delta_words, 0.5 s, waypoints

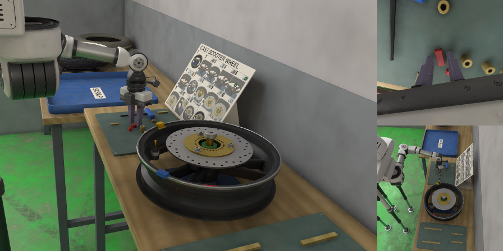R -149 520 1195, 0 100 -1, 82 0 -57, 26. Base. Camera 541, 3 40 92, 100 -8 0

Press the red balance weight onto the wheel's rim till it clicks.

R down 6 tipaway 0 close 26
